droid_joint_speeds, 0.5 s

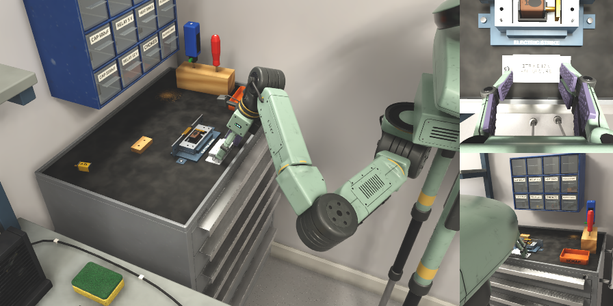R joints -72 91 61 125 91 96 -47, 676 65 26, 42 -4 -91, -9 -100 0, 71. Torso joints 619. Base. Camera 347 948 734, 27 -74 -61, -94 -34 0

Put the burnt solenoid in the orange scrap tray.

[0.00, 0.00, 0.00, 0.00, 0.00, 0.00, 0.00, 0.30, 0.000, 0.000, 0.000, 0.000]
